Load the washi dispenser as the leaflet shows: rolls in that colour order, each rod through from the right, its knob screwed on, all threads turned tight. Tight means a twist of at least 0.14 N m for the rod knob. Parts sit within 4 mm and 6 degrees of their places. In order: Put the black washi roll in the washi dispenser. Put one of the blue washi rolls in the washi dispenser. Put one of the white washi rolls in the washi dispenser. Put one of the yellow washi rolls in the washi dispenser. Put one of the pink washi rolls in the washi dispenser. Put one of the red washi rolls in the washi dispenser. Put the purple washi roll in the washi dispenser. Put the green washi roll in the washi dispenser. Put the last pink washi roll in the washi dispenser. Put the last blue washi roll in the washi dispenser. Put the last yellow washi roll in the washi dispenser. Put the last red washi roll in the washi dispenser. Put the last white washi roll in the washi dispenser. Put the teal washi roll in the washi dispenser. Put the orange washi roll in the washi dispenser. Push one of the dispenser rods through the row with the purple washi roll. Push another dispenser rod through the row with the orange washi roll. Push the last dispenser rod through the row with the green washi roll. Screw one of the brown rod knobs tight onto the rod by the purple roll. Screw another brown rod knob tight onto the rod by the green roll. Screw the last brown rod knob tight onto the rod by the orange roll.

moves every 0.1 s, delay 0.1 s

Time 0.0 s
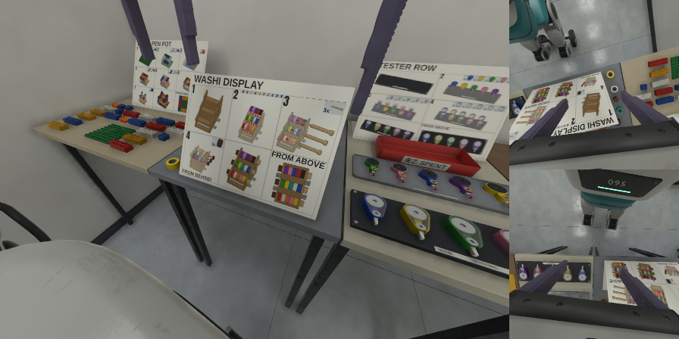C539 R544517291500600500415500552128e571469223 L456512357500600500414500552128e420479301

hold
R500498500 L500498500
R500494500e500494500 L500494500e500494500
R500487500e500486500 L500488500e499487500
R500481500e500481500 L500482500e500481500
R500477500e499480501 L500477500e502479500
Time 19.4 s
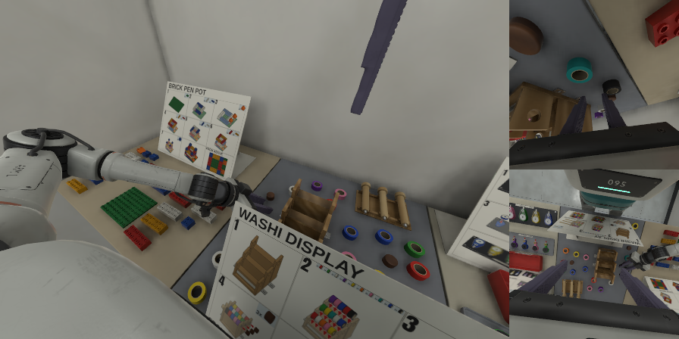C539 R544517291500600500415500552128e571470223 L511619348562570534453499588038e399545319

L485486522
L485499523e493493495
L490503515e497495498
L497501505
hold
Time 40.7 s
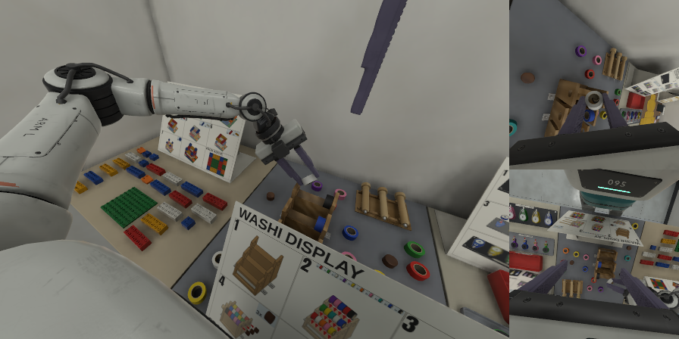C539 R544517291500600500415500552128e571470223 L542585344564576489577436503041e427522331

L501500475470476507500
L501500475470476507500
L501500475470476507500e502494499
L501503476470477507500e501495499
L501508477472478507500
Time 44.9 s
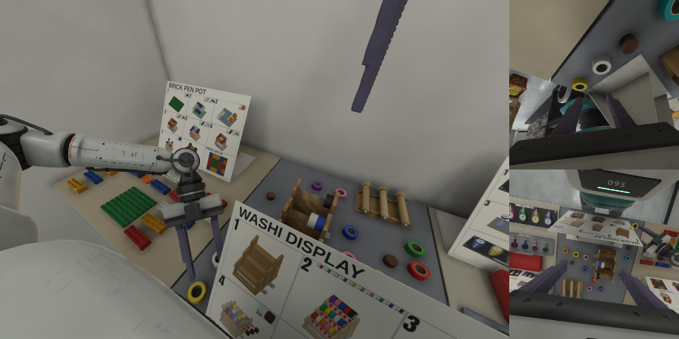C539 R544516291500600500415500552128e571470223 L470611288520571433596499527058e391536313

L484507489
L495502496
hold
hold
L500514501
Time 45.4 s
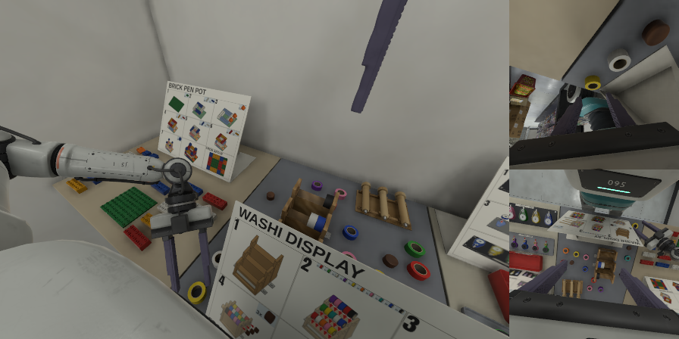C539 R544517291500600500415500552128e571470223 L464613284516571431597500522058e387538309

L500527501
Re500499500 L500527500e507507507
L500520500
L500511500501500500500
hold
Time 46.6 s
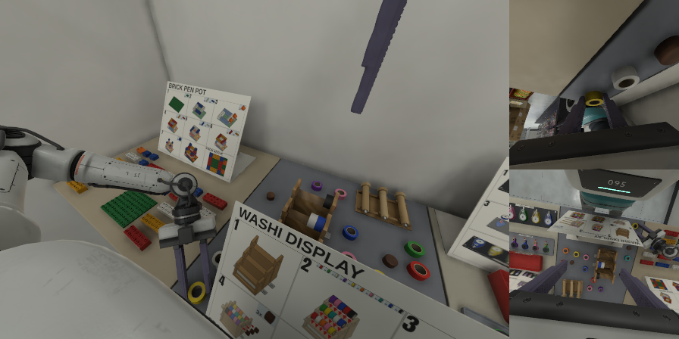C539 R544517291500600500415500552128e571469223 L465625284515571431598500522042e391541313

hold
L500499500500500500496
hold
L500500500
hold
L500498500
L502486503
L505473509
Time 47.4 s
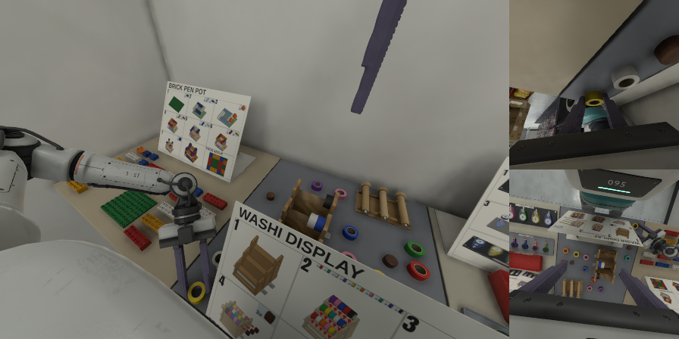C539 R544517291500600500415500552128e571469223 L465624284515571431598500522041e391540312

L513470524
L521472540
L527475550
L530478553500501499500
L533479550503504495500
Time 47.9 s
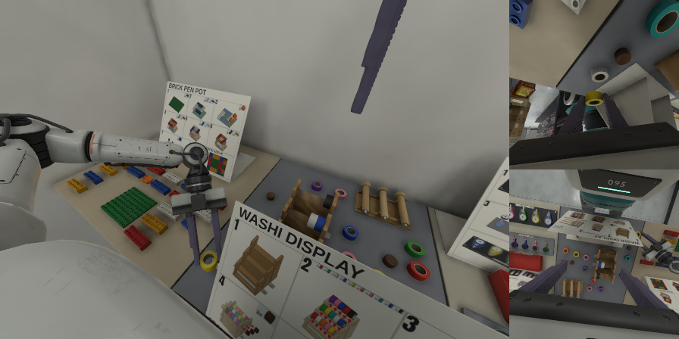C539 R544517291500600500415500552128e571469223 L473610300515571431598500522041e398537318

L537477546506508490500e536491521
L541475539510514483500e534488517
L543475531513520476500
L541477521515523473500
L538480513516523472500
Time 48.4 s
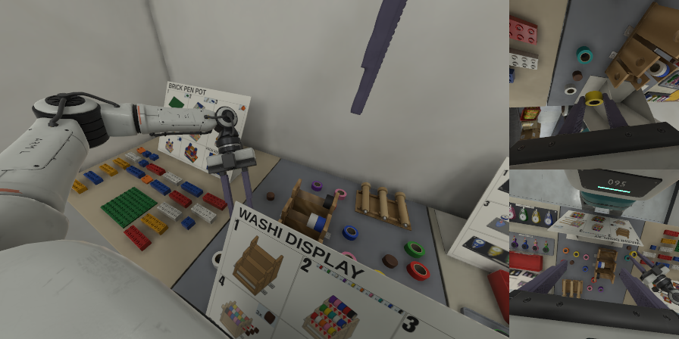C539 R544517291500600500415500552128e571469223 L494596323519575437597474499041e417533329

L535483506516523472500
L532487502516524473500
L530492498517524474500
L528496495518524475500
L525499491519524476500
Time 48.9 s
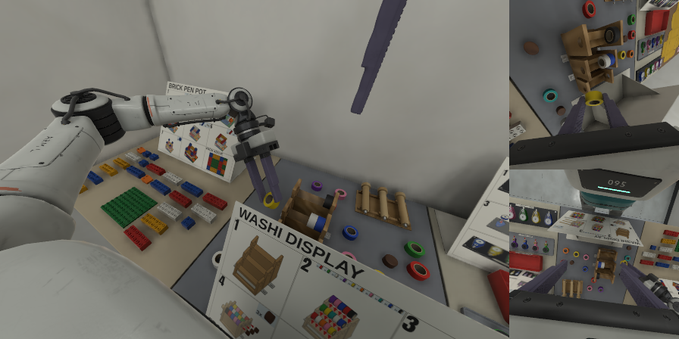C539 R544517291500600500415500552128e571469223 L513588326533579448561440447041e422533331

L524503488519524476500
L522506485520524477500e496507499
L521509483521524478500e495507499
L519512481522524478500e494509499
L518515479522524478500
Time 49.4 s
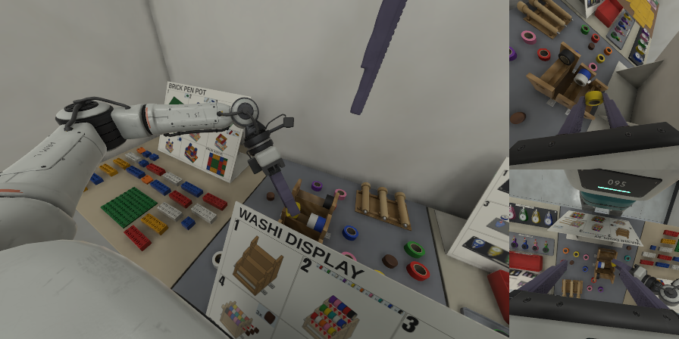C539 R544517291500600500415500552128e571470223 L526590319547579460501454411041e421537331

L517516477522524478500
L516516477522523479500
L513513480518518483500
L510510485513513488500
L505506492507508494500
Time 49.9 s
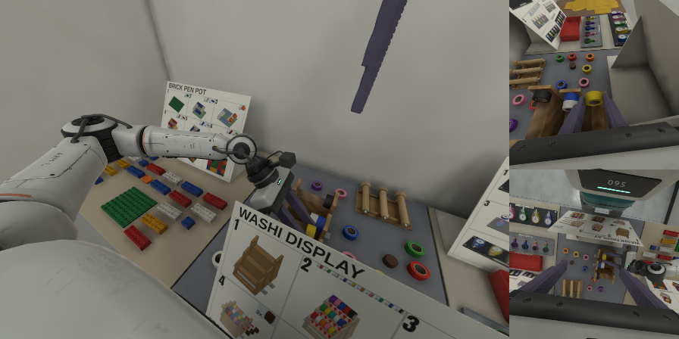C539 R544517291500600500415500552128e571470223 L535598307561572467452501412041e419544330

L501502498502503498500
hold
hold
L501500500500499500500
L502502500499499499500
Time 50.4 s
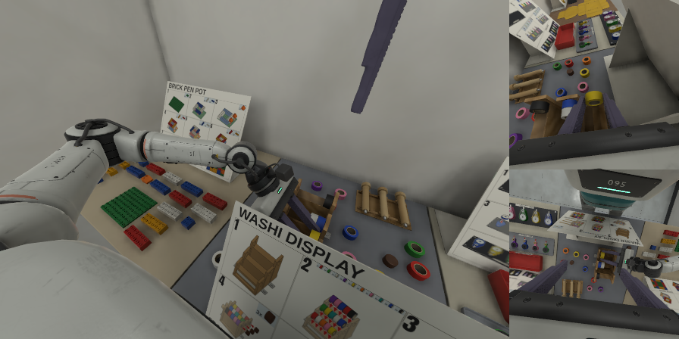C539 R544517291500600500415500552128e571469223 L536600305563570467447509416041e419546330

L501510500
L501518500
L501522500
L501523500
L500519499
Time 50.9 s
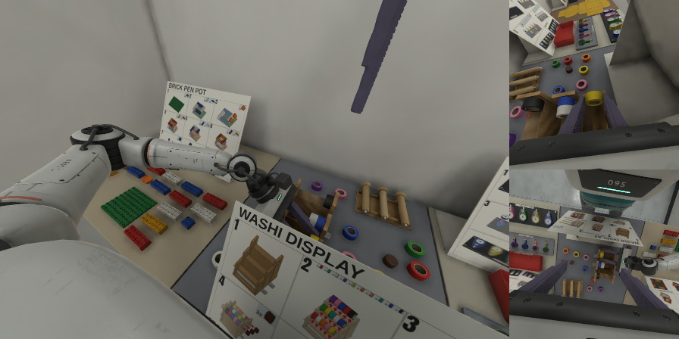C539 R544517291500600500415500552128e571469223 L537606305564569467447509415041e420549329

L500513499501500500510
L500507500501500500508
hold
hold
hold
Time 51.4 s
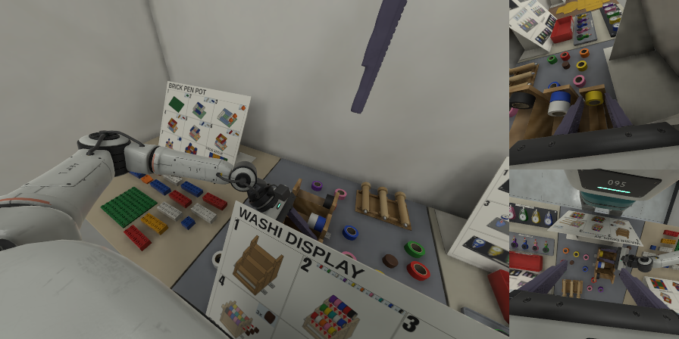C539 R544517291500600500415500552128e571469223 L537613305564570468447509416051e420552329

hold
hold
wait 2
L497486501498500501500e498489501
L495471503496498502508e495485500
L498461508491492505500e496484501
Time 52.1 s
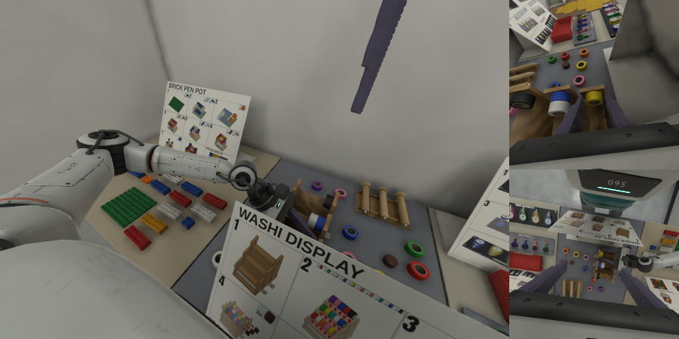C539 R544517291500600500415500552128e571469223 L537610305564570467447508415049e420550329

L504457513485484507500e503482503
L513458518480477508500
L518462521478473509500
L520464522477472510500
L520465523477471510500
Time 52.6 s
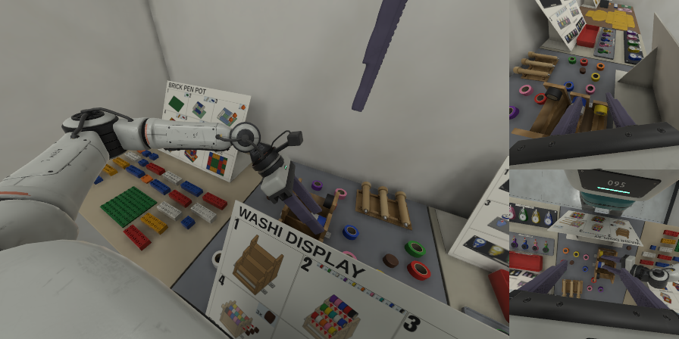C539 R544516291500600500415500552128e571469223 L541588313565569468479476405058e422540331

L519467523477471509500
L519469523477471509500
L519475523477471509500
L520481522477471509500
L520489522477471508500e517483501
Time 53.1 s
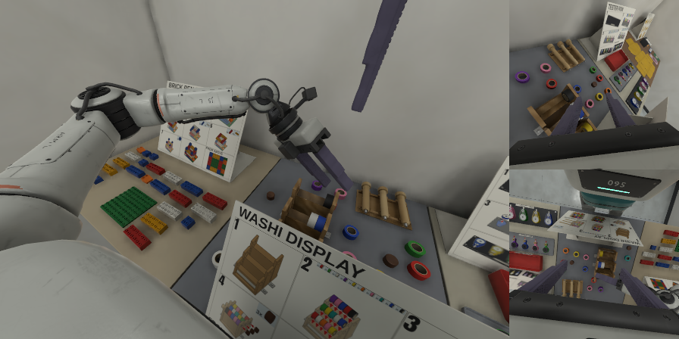C539 R544516291500600500415500552128e571469223 L552571325568569474535439429058e431530333

L519495523477471507500
L519502523476471507500
L519508523476471506500
L519513523476471506500
L519518523476471505500
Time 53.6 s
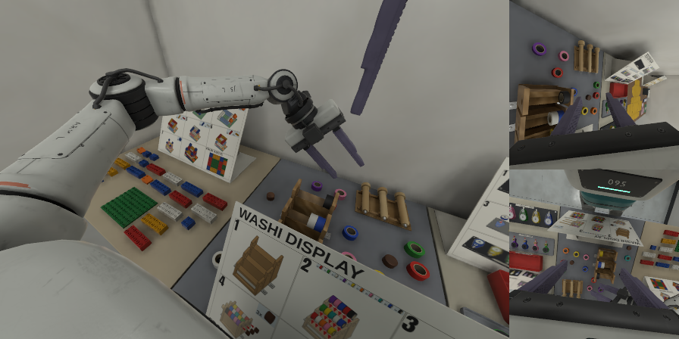C539 R544517291500600500415500552128e571469223 L562570338570569481568428490058e442525334

L519524523476471505500
L519528523476471505500
L519532523476471504500
L519535522476471504500
L518539523476471504500
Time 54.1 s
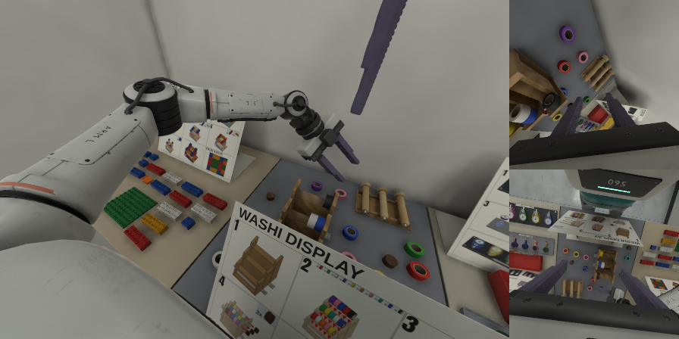C539 R544517291500600500415500552128e571469223 L573584350572569487561447558058e454529334

L518543523476470503500
L518545522477470503500
L518543521478472503500
L515535518482477502500
L510527513486483502500
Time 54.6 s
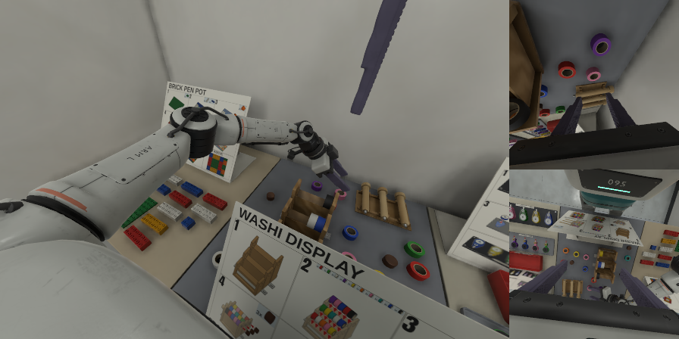C539 R544517291500600500415500552128e571469223 L583606362571570495519487597058e471541330

L505514507493490501500
L502504502
L500500501
hold
L500503500
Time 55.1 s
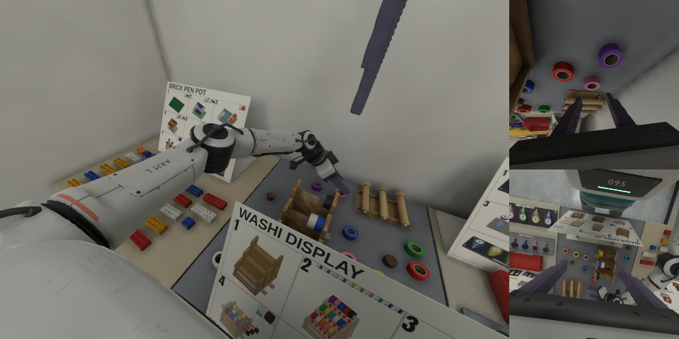C539 R544517291500600500415500552128e571470223 L586614366571571498503500600057e478546327

L500514500
L501525499500501500500
L501526499
L500521499
L500511500
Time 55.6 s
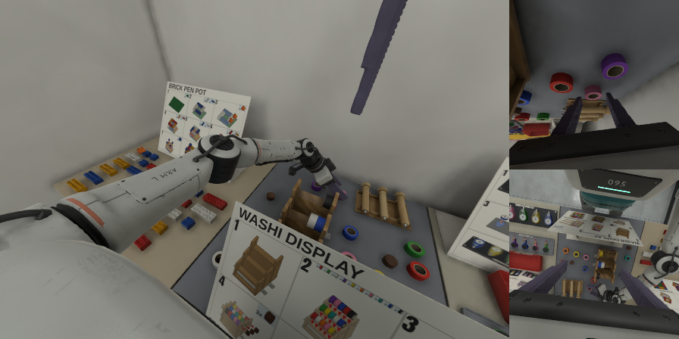C539 R544517291500600500415500552128e571469223 L586622365571571497504500600057e481552324

hold
L500500500
L500500500500500501480
hold
hold
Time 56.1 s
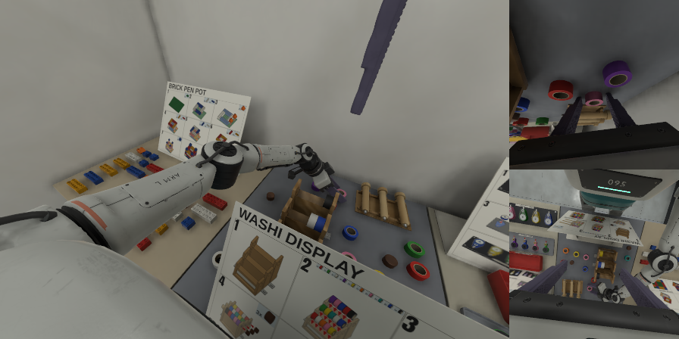C539 R544517291500600500415500552128e571470223 L586625365570571497504500600057e482555323

hold
hold
hold
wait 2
L499486499501501499500
L498471497504504499500
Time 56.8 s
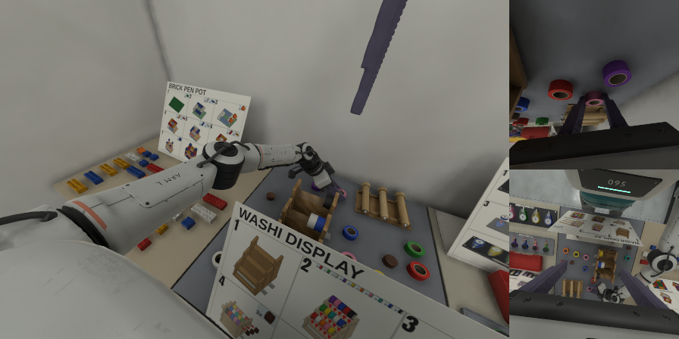C539 R544517291500600500415500552128e571470223 L586625365570571497504500600041e483554323

L491462491511513499500
L485460483518522498500
L482461480522527497500
L481464479523529497500
L481465478523529498500
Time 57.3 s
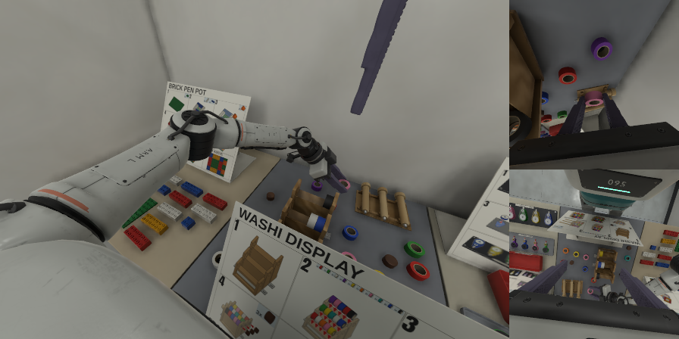C539 R544517291500600500415500552128e571470223 L581606359572569495531475592041e467540332

L481466478524529498500
L481468478524530497500
L480471478524530496500
L481475479524529496500
L481479479524528496500
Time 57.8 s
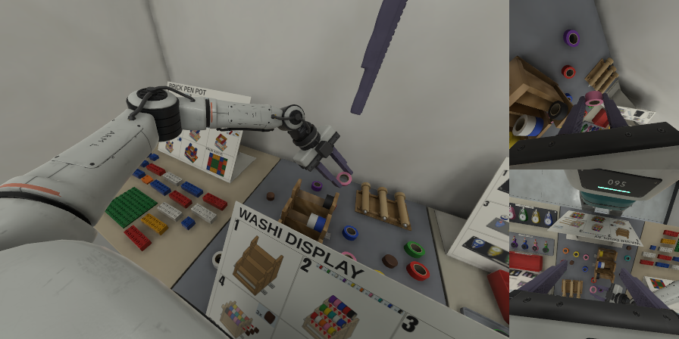C539 R544517291500600500415500552128e571470223 L569587346571569487568436536041e448530334

L481485479523528495500
L481490479523528495500
L480494479523528494500e480503499
L480498479524529494500e479503498
L481501479524529493500
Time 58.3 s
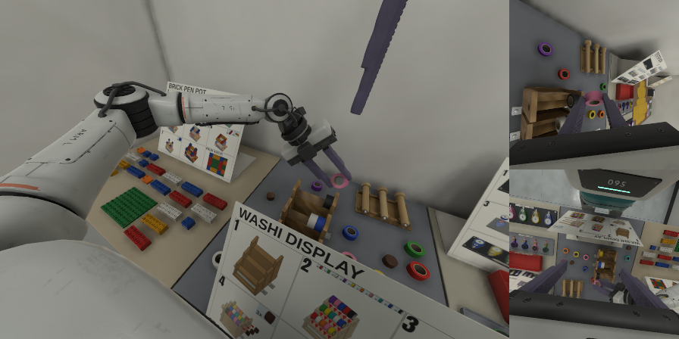C539 R544517291500600500415500552128e571470223 L559580336570569482564428474041e438530334

L481505479523528493500
L481508480523528493500
L480511479523528493500
L480514479523528492500
L480517479522529492500
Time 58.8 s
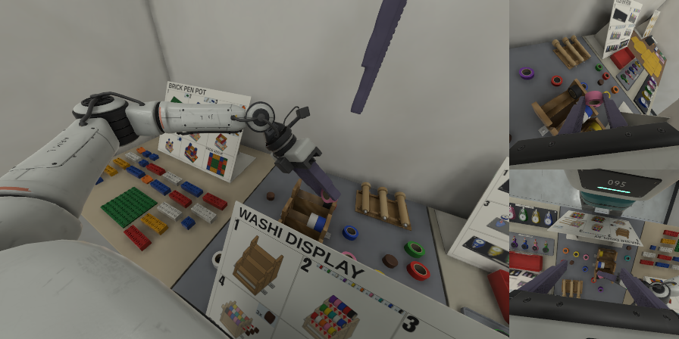C539 R544517291500600500415500552128e571470223 L548583325568569476525447419041e427535333

L481519479522529492500
L481521479522529491500
L481522480522528491500e484510494
L481522480522527492500e486508494
L484518483518523493500e489507495
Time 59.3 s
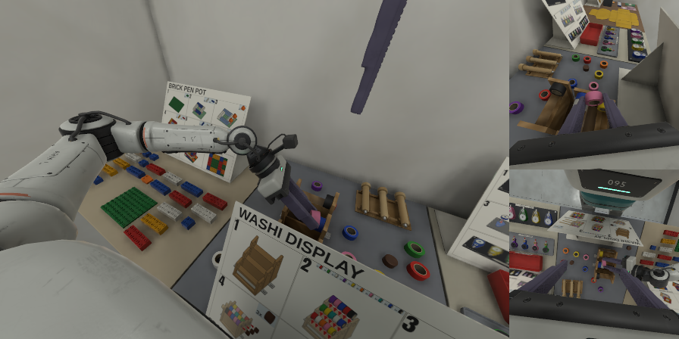C539 R544517291500600500415500552128e571470223 L537594314565569470470487405041e418543330

L488513488513517495500
L494508494507509498500
L498502498
hold
hold
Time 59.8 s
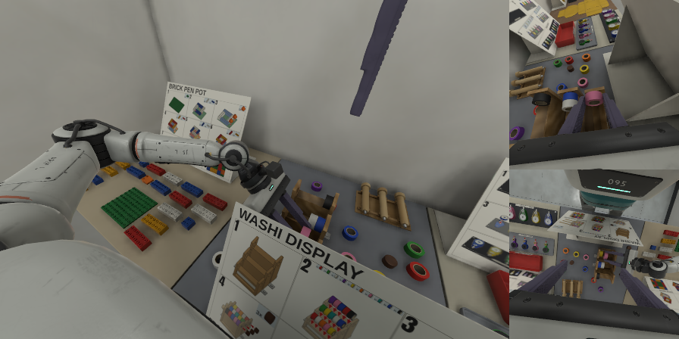C539 R544517291500600500415500552128e571470223 L532601308563571467446509416041e415545328

L502500500499499499500
L503502499
L502510499
L501518500500500499500
L501523500
